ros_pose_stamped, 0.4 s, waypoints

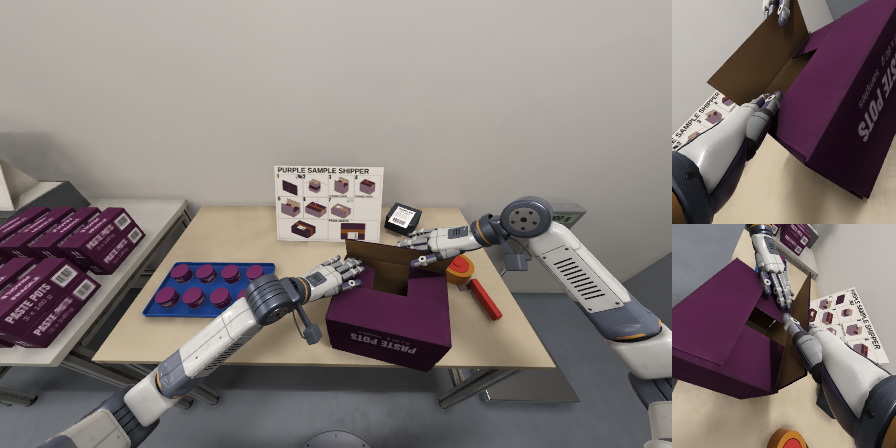R 469 -248 223, 1 0 -100, 37 93 0, 27, tips 58 103 74, 20 137 104, 4 154 102, -17 142 101, -40 123 85. L 442 -1 141, 20 -22 -95, -64 71 -30, 28, tips 52 -105 75, 27 -143 97, 6 -153 102, -8 -146 96, -43 -121 87. Base. Head 0 43. Camera 133 -1 688, 73 0 -68, 0 -100 0
right_pose: {position: {x: 0.4692, y: -0.2479, z: 0.2234}, orientation: {x: 0.190, y: 0.982, z: -0.001, w: 0.003}}
right_gripper: {position: 0.0274}
right_thumb: {thumb_x: 0.0585, thumb_y: 0.1027, thumb_z: 0.0745}
right_index: {index_x: 0.0204, index_y: 0.1366, index_z: 0.1037}
right_middle: {middle_x: 0.0044, middle_y: 0.1536, middle_z: 0.1018}
right_ring: {ring_x: -0.0173, ring_y: 0.1419, ring_z: 0.1014}
right_little: {little_x: -0.0397, little_y: 0.1228, little_z: 0.0846}
left_pose: {position: {x: 0.4416, y: -0.0009, z: 0.1414}, orientation: {x: -0.356, y: 0.922, z: -0.143, w: 0.055}}
left_gripper: {position: 0.0279}
left_thumb: {thumb_x: 0.0518, thumb_y: -0.1053, thumb_z: 0.0747}
left_index: {index_x: 0.0266, index_y: -0.1432, index_z: 0.0971}
left_middle: {middle_x: 0.0058, middle_y: -0.1532, middle_z: 0.1021}
left_ring: {ring_x: -0.0084, ring_y: -0.1458, ring_z: 0.0964}
left_little: {little_x: -0.0426, little_y: -0.1213, little_z: 0.0869}
base: {forward: 0.0000, left: 0.0000, turn_left: 0.000}
head: {pan: 0.000, tilt: 0.749}

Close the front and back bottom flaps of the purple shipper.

right_pose: {position: {x: 0.4649, y: -0.2592, z: 0.2422}, orientation: {x: 0.168, y: 0.986, z: 0.000, w: 0.000}}
right_gripper: {position: 0.0186}
right_thumb: {thumb_x: 0.0477, thumb_y: 0.1070, thumb_z: 0.0745}
right_index: {index_x: 0.0433, index_y: 0.1278, index_z: 0.1087}
right_middle: {middle_x: 0.0045, middle_y: 0.1536, middle_z: 0.1018}
right_ring: {ring_x: -0.0172, ring_y: 0.1448, ring_z: 0.0976}
right_little: {little_x: -0.0398, little_y: 0.1236, little_z: 0.0838}
left_pose: {position: {x: 0.4450, y: 0.0036, z: 0.1375}, orientation: {x: -0.369, y: 0.918, z: -0.136, w: 0.049}}
left_gripper: {position: 0.0307}
left_thumb: {thumb_x: 0.0571, thumb_y: -0.1023, thumb_z: 0.0756}
left_index: {index_x: 0.0261, index_y: -0.1437, index_z: 0.0969}
left_middle: {middle_x: 0.0043, middle_y: -0.1530, middle_z: 0.1023}
left_ring: {ring_x: -0.0244, ring_y: -0.1470, ring_z: 0.0945}
left_little: {little_x: -0.0405, little_y: -0.1244, little_z: 0.0833}
base: {forward: 0.0000, left: 0.0002, turn_left: 0.001}
head: {pan: 0.002, tilt: 0.749}
